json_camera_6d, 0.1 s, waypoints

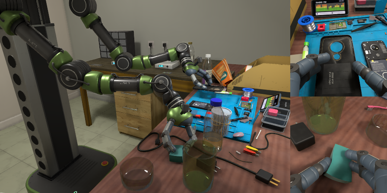R 106 168 634, -12 86 -49, -97 -20 -11, 23, tips 0 -19 144, 12 19 146, -12 22 146. L 321 -63 1038, 67 72 -18, -62 42 -66, 45, tips 0 32 145, 12 -23 145, -12 -38 147. Camera 420, -4 -93 -37
{"right": {"position": [0.106, 0.168, 0.634], "rotation": [0.192, -0.466, -0.864, -0.974, -0.196, -0.111], "gripper": 0.023, "thumb": [0.000, -0.019, 0.144], "index": [0.012, 0.019, 0.146], "middle": [-0.012, 0.022, 0.146]}, "left": {"position": [0.321, -0.063, 1.038], "rotation": [0.397, -0.553, -0.732, -0.624, 0.422, -0.658], "gripper": 0.045, "thumb": [0.000, 0.032, 0.145], "index": [0.012, -0.023, 0.145], "middle": [-0.012, -0.038, 0.147]}}

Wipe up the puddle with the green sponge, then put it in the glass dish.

{"right": {"position": [0.106, 0.166, 0.634], "rotation": [0.187, -0.461, -0.868, -0.974, -0.200, -0.103], "gripper": 0.001, "thumb": [0.000, -0.010, 0.142], "index": [0.012, 0.013, 0.145], "middle": [-0.012, 0.013, 0.144]}, "left": {"position": [0.320, -0.063, 1.038], "rotation": [0.397, -0.553, -0.732, -0.624, 0.423, -0.658], "gripper": 0.030, "thumb": [0.000, 0.026, 0.144], "index": [0.012, -0.023, 0.145], "middle": [-0.012, -0.028, 0.146]}}
